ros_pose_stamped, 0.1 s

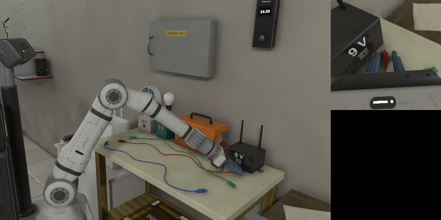R 719 -210 16, 69 -43 -58, -52 -85 1, 29. Camera -4 -980 551, 43 86 -27, 90 -44 2
pose: {position: {x: 0.7192, y: -0.2102, z: 0.0162}, orientation: {x: 0.857, y: -0.237, z: 0.440, w: 0.127}}
gripper: {position: 0.0290}

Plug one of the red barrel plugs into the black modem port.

pose: {position: {x: 0.7192, y: -0.2100, z: 0.0162}, orientation: {x: 0.858, y: -0.236, z: 0.438, w: 0.130}}
gripper: {position: 0.0000}
